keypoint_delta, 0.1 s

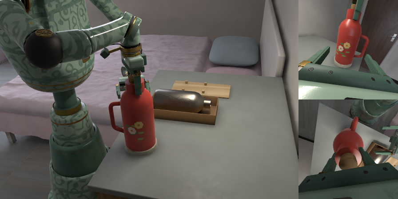R -80 469 890, 1 100 0, -33 0 94, 65. L -101 581 1043, 13 1 -99, -99 1 -13, 110. Base. Camera 729, -3 51 86, 100 7 0

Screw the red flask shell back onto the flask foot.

R500513500462501506539501494 L501500500500501499500501499
